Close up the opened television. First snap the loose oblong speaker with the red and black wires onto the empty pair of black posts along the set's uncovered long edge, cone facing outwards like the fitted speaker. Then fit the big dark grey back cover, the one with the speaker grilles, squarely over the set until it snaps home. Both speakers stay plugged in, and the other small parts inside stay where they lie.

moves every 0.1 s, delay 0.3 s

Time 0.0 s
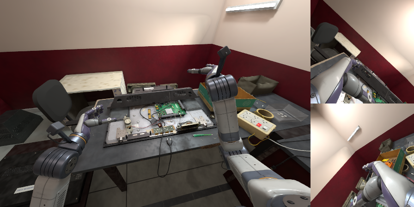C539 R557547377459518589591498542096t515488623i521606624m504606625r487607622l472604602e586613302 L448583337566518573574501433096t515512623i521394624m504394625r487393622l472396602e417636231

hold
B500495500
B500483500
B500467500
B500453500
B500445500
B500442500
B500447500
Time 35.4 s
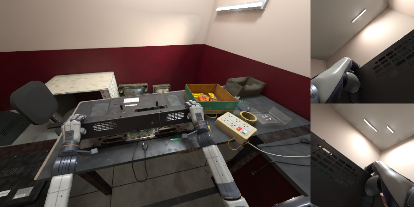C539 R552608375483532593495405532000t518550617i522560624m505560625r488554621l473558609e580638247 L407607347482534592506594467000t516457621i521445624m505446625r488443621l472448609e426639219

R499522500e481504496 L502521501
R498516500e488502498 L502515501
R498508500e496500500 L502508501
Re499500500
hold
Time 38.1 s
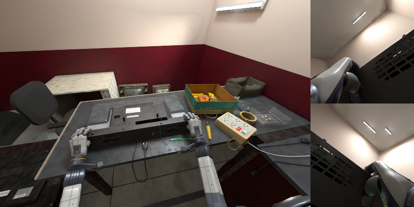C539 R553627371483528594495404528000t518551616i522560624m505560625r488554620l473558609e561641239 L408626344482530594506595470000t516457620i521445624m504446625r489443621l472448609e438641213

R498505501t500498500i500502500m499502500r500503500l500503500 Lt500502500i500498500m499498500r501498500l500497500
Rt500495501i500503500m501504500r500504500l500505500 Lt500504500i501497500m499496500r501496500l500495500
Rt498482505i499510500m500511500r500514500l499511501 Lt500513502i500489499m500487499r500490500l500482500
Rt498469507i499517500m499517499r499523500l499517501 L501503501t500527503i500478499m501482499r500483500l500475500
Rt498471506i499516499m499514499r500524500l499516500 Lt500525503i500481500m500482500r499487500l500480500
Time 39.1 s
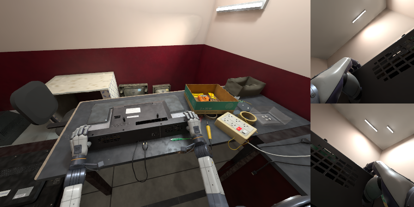C539 R553628371482532593494405531047t515518624i521580625m504579625r487581620l472578609e563641238 L408627344482532593507595469048t515485624i521422625m504423625r488425621l472422609e438641213

R501499500 L500498500
R502496500 L500495499
R503495494 L501494493
R503497484 L503496484
R505499472 L505498472
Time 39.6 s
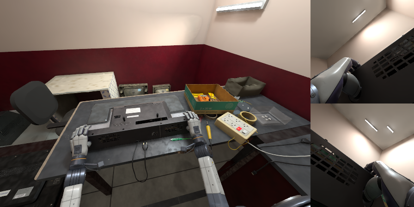C539 R553628371482532593494405531046t515516624i521578625m504578625r488578621l473580609e563641238 L408627344482532593507595468046t515484624i521423626m504423625r488423621l473420610e438641213

R507498463 L507498462
R509496459499499500500 L508497457499500500500
R509494458497498499500 L509495457497501500500
R507489470492496498500 L506490469493504499500
R504484486487493497500 L502486485488507499500
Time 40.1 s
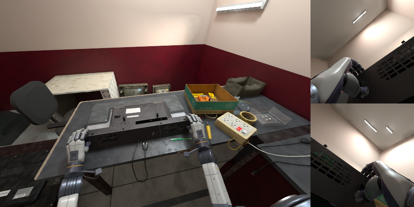C539 R555626361482532593494405531046t515516625i521578625m504578625r488578621l473580609e565639228 L410625334482532593507595468046t515484624i521423626m504423625r488423621l473420610e440639203

R501482500485492496500 L500484499484508498500
R498483505484492495500 L500484504482508498500
R495485506483493494500 L502486507482507498500
R492488506483493494500 L503488509483506499500
R489491508483494493500 L505491512482506499500
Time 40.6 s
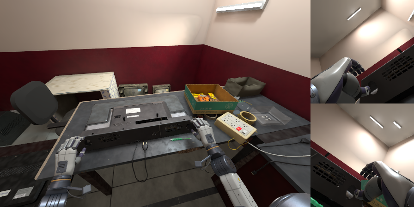C539 R557621349476547585487412545046t515516625i521578625m504578625r488578621l473580609e594628219 L412620321490547588505588454046t515484624i521423626m504423625r488423621l473420610e425630187

R487494511483495493500 L506494514482506500500e435463535
R486495512484495493500 L507496515482505500500
R486496511484495493500 L508497515482505500500
R488498510485496493500 L508497514483504500500
R489499510486497493500 L506499513484503501500
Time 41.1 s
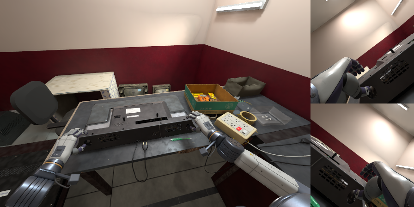C539 R553616352474572564473431567046t515516625i521578625m504578625r488578621l473580609e631598246 L415616325500572569500569428046t515484624i521423626m504423625r488423621l473420610e389614197

R490501508487497494500 L506501512486503501500
R490503507489497495500 L506504510488503500500
R490506504492498496500 L507506507491502500500
R492508502494499497500 L506508505493501500500
R495507501496500498500 L504507503496500500500
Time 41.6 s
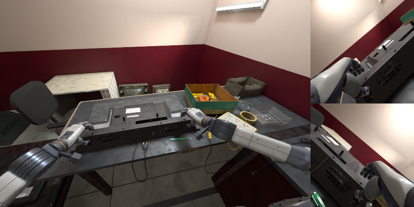C539 R547616356480589541461454580046t515516625i521578625m504578625r488578621l473580609e635581269 L419616331503589546494546411046t515484624i521423626m504423625r488423621l473420610e373600218

hold
R499501500
L500500500500500500500
hold
L500501500
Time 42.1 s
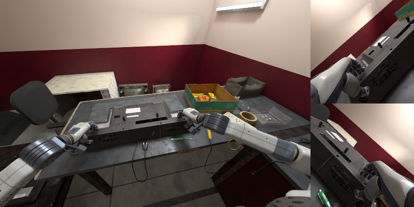C539 R544619357484593532458464583046t515516625i521578625m504578625r488578621l473580609e631585275 L421619333503593536492536407046t515484624i521423626m504423625r488423621l473420610e373601225

R500502500 L500503499
R500504499500500501500 L500504499500501500500
R500506499 L500505500
R500506500 L500506500
R500506500 L500506500
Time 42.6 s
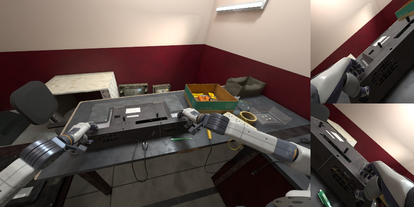C539 R544620357484593532458464583046t515516625i521578625m504578625r488578621l473580609e631586275 L421619333503593535492536407046t515484624i521423626m504423625r488423621l473420610e373601225

R500508500 L499506500
R500509500 L499508500
R500511501 L500510501
R500513501m500498501 L500512501
R500515501 L500514502m500503500
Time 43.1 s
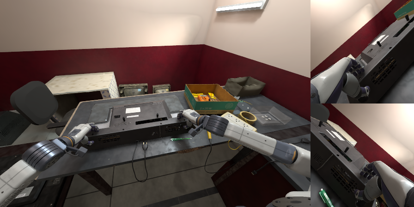C539 R544621357483593533458463583047t515516625i521578625m504578625r488578621l473580609e631587274 L421621333504593536491536407047t515484624i521423626m504422625r488423621l473420610e373602224

R500516501m500497502 L499515502
R499518501i500498501 L499517502
R499520502 L499519502i501501500m500504501
R499522502m501495502 L500521503m500505501
R499503505499500500500i501497500m501494502 L499502505499500500500i501503500m500506501
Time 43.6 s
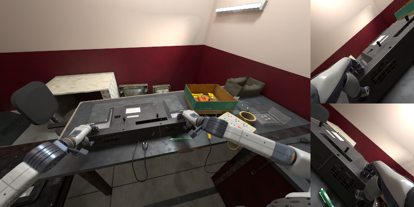C538 R543622358482592535458460582048t515516625i521579625m504580624r488578621l473580609e631588274 L421622334503592539491539408048t515484624i521422625m504420625r488423621l473420610e374603224

Ri501496500 L499502505m500507501
Rm501493501 Lm500508501
Ri500500499
Ri500501500m500500502 Li500499500
Rm500499501 Lm500503500
